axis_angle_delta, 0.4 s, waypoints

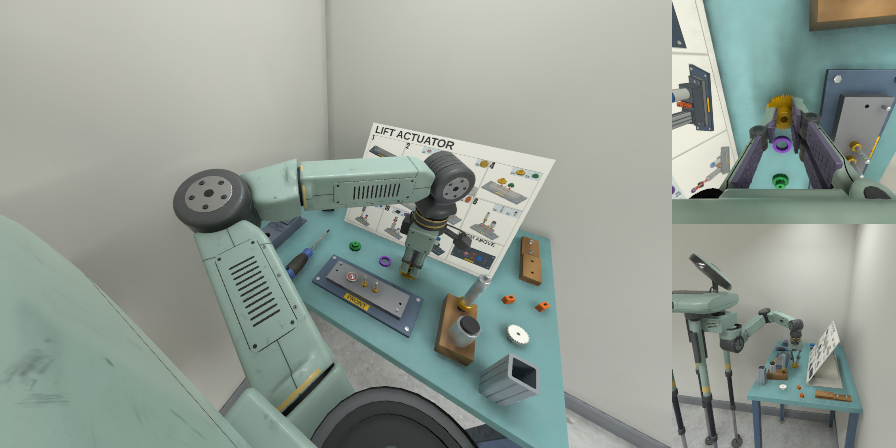R 608 68 39, 0 0 -100, -100 0 0, 18. Base. Camera 226 45 486, 62 40 -68, 54 -84 0

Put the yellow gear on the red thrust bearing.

position: -8.9 9.5 6.6; rotation: 0.24 0.97 0.06 0.3; gripper: 0.0
base: 0.0 0.0 0.0
